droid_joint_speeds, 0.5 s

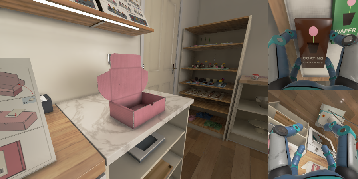R joints 93 57 -60 106 -72 103 101, 411 -182 284, -1 0 -100, -88 48 1, 61, tips 0 -38 123, 38 0 123, 0 37 123, -37 0 123. L joints 19 107 -73 62 -43 57 -118, 190 800 47, 0 1 -100, 40 -92 -1, 81, tips 0 47 123, 47 0 123, 0 -47 123, -46 0 123. Torso joints 482. Base. Head 24 14. Camera 162 39 257, 89 40 -24, 41 -91 0

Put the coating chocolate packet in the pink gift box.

[0.00, 0.00, 0.00, 0.00, 0.00, 0.00, 0.00, 0.51, 0.000, 0.000, 0.000, 0.000, 0.000, 0.000, 0.000, 0.000, 0.000, 0.000, 0.000, 0.000, 0.32, 0.03, 0.37, 0.55, -0.68, 0.22, 0.69, 0.48, 0.000, 0.000, 0.000, 0.000, 0.000, 0.000, 0.000, 0.000, 0.000, 0.000, 0.000, 0.000, 0.000, 0.000, 0.000, 0.000, 0.00, 0.00]
